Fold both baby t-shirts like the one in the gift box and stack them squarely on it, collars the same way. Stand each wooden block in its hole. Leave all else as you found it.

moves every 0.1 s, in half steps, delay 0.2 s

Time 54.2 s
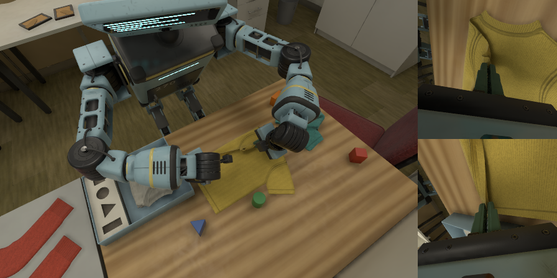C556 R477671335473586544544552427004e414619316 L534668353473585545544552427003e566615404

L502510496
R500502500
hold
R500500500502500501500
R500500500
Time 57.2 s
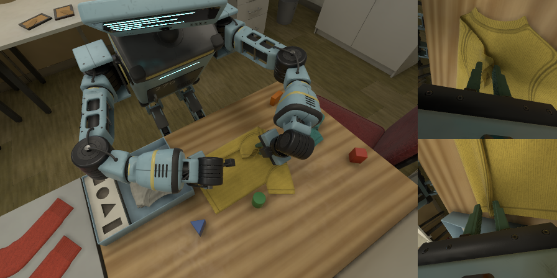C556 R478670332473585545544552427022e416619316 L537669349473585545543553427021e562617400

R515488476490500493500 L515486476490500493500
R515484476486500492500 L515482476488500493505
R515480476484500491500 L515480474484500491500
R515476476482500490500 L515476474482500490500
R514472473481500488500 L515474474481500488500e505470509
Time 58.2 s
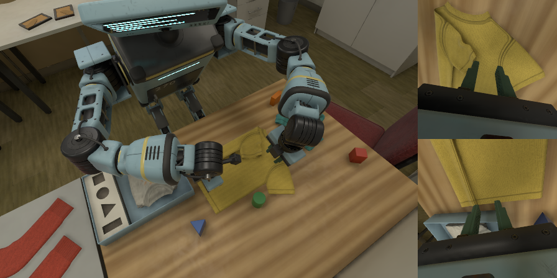C556 R487659318489598519550522416028e416609316 L545659335489597519550522417033e562606401

R510472481481500488500 L512476481481500488500
R509476484484500491500 L509480484484500491500
R506486492491500496500 L506488492491500496500
R502496496496500498500 L502496496496500498500
R500500500 L500500500
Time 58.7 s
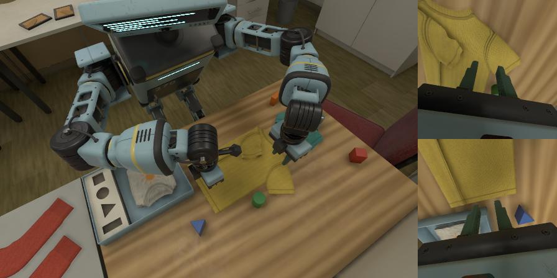C556 R490652312499600501551501414028e413604317 L548652330499600502551502414036e564602404

hold
R500502500500500500503 L501502498
R505510493 L507510490
R509520484 L511520479
R511526479 L516526472
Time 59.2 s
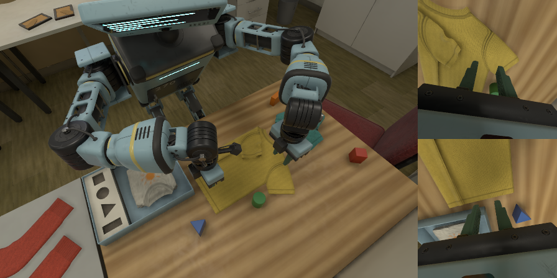C556 R490651312500600499551499414030e413603317 L549651329500600500551500414036e564601404

R512530477 L517530470
R512532477 L518530468e473512476
R514532478 L515532469
R512532481e516508503 L514530473
R509530484502500501500 L511530479
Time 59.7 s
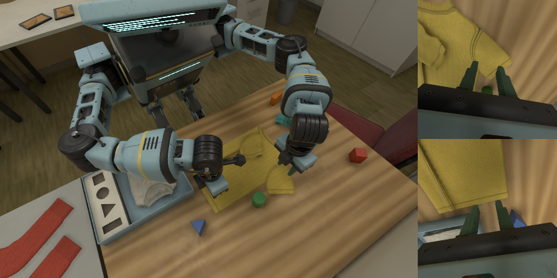C556 R493658307500600500551500414031e416607317 L553658322499600500551501414036e559606399

R505526489 L510528482
R505530493 L508528486
R505530493 L505528489
R503528493 L504526491
R502526494 L504526491
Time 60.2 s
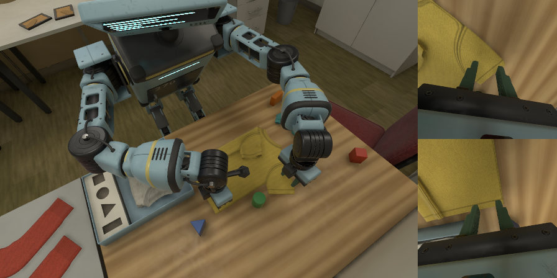C556 R495666303500600501551501414031e420611317 L556666316500600500551501414036e552611393

R502524496 L503524493
R502522496 L504520495
R501516498 L502516496
R500510500
L500502500
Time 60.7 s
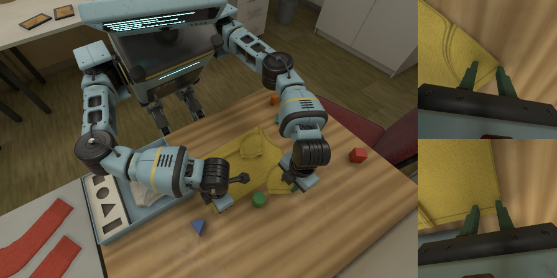C556 R496673301500600501551501414031e421615317 L557673314500600500552500414036e549615391

hold
hold
hold
R500502500 L500504500
R500506500 L500506500
R500508500 L500508500
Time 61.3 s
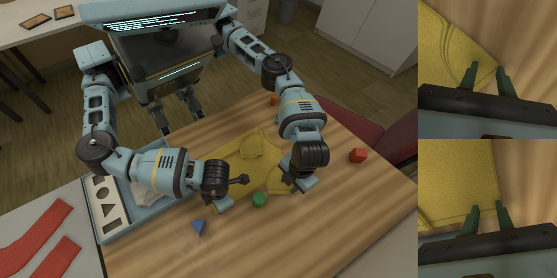C556 R496674301500600500551501414031e421615317 L557674314500600500552500414036e549616391

R500508500 L500506500
R500508500 L500508500
hold
R501508498500500500500 L500508500
hold
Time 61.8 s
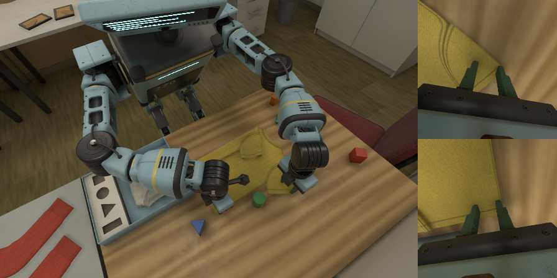C556 R496675301500600500551500414031e421616317 L557675314500600500552500414036e549616391

hold
R500508500500500500496 L500508500501502498495
R499508502 L499510502
R499508502500500500496 L498508504502500501494
R498508504 L498508506
R498508504500500500496 L498508506502500501496
R496508505 L498508506
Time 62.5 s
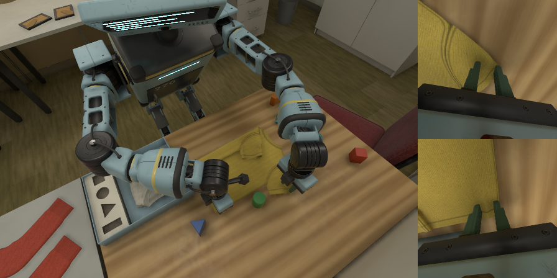C556 R496675302500600500551500414024e421616317 L557675314500600500551500414027e549616391

R496506505502500501496 L498508506500500500495
R496508505 L497508507
R498508504500500500496 L498508506502500501495
R498508506 L498508506
R496508505500500500497 L496508505503500499496
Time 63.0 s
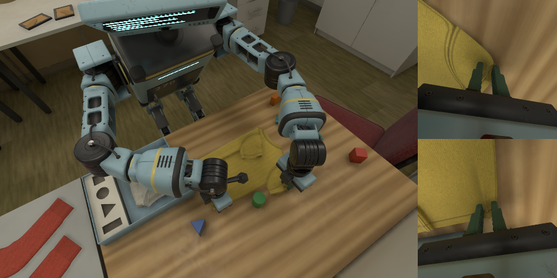C556 R496675303500600500551500414016e420616317 L556675316500600499551499414018e552616393

R496508505 L495508507
R496508505501500503497 L497508507502500501497
R496508505 L498508506
R498508506 L498508506
R496508505 L497508507
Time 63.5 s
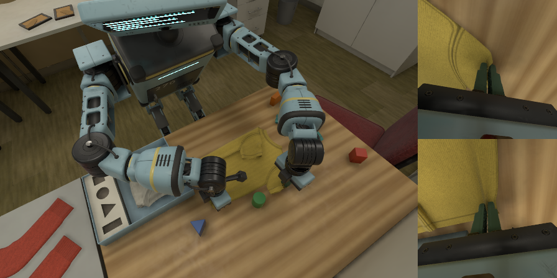C556 R495675304501600500551500414004e419616317 L555675317500600500551500414005e554616394

R496508505 L497510507
hold
L499508502
hold
hold
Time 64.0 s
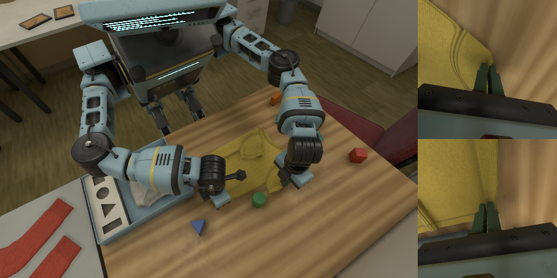C556 R494675305500600500551500414004e418616317 L555675318500600500552500414005e555615395

hold
R499504502 L498502504
R498502504 L498494506
R498498506 L497484507500502500500
R496492505 L497476507
R496490505 L494472508
R496490505 L493472510
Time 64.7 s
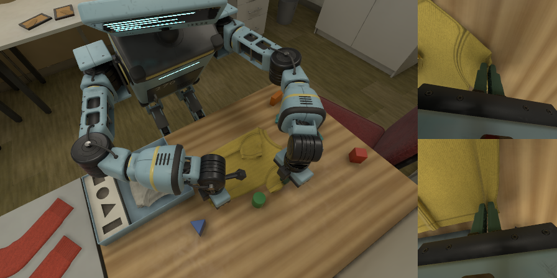C556 R494675305500600500551500414004e418616317 L554673319500600500551500414005e556614396

R498490506 L493472512
R498488506 L492474514
R498490506498500499500 L488472519498500499500
R495490507497500497500 L486468522496500498500
R494490508493500495500 L483466530493500495500
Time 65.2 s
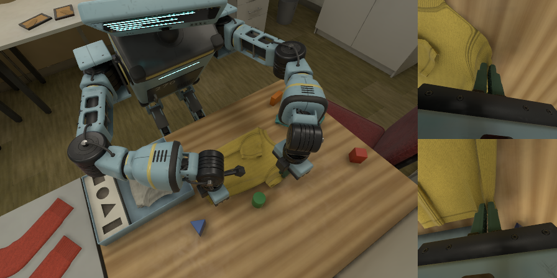C556 R493672307500600500551500414004e417614316 L552665322500600500551500414005e559610398

R494490508488500493500 L481466535490500493500e536472539
R497490507486500492500 L477468538488500493500e534468543
R496490509486500492500 L476472540486500492500
R494494508484500491500 L476476540486500492500
R494498508484500491500 L476486540485500494500
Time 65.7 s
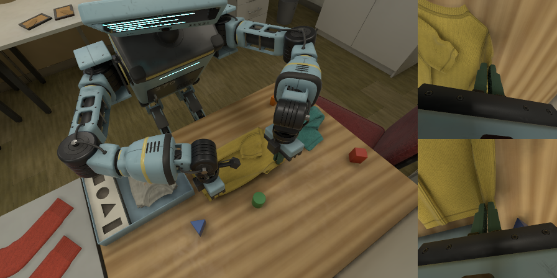C556 R492669309507599489551487415004e411612315 L546655332507599489550487415005e570602410

R495498507486500492500 L476496540486500492500
R497500507486500492500 L476504540486500492500
R495502507486500492500 L476510540486500492500
R495502507486500492500e487490499 L476512540486500492500e518494525
R497502507486500492500e487492499 L477516538486502492500e513496521
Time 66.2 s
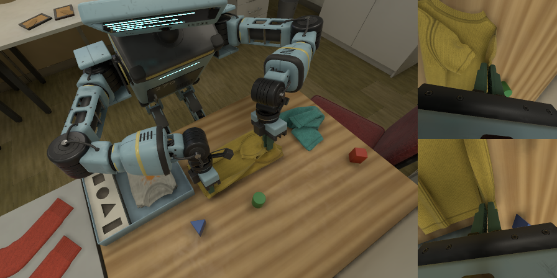C556 R491669311514596477549473417004e407612315 L540654342514596476549472417005e575600418

R497502507486500492500 L478518536488500493500e510500517
R497504507486500492500 L480520533488500493500
R498504506488500493500 L483518530490500493500
R498504504490500493500 L485520526492500494500
R499506502492500494500 L486522522492500494500
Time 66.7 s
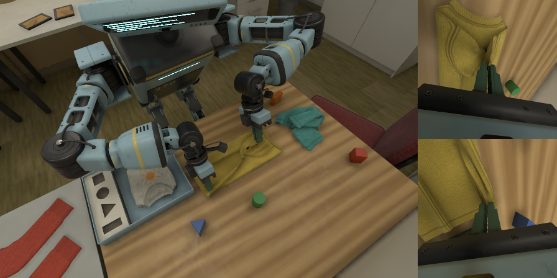C556 R490669313521591464546458422004e403611314 L534659352521591464546458422005e578600424

R499506502492500494500 L490524519492500494500
R497508501491500496500 L490526518491500496500
R497508501493500497500 L491526516493500497500
R500508500493500497500 L492526514493500495500
R500508500494500498500 L493524510495500496500
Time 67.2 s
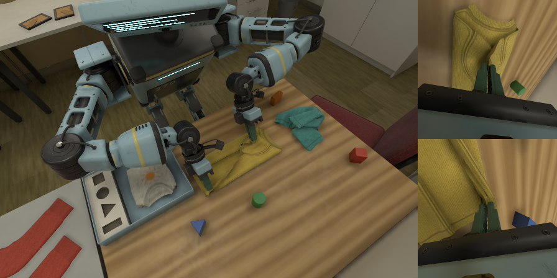C556 R489671313526586457544450426004e402613314 L531665358525586457544450426005e580604425

R499506502496500498500 L494520508496500498500
hold
R500502500 L499502502
hold
hold
